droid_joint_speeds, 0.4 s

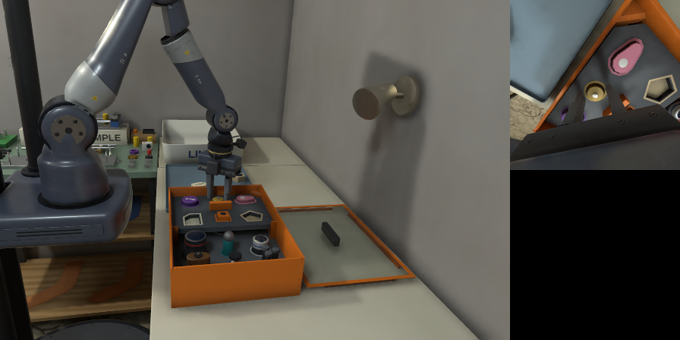R joints -11 38 110 0 32 -44, 409 67 88, -1 0 -100, 82 -57 0, 41. Torso joints 503. Base. Camera 269 -869 533, 23 90 -36, 97 -22 7

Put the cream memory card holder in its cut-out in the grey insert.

[-0.28, -0.19, -0.05, 0.00, 0.24, 0.54, 0.54, 0.000, 0.000, 0.000, 0.000]
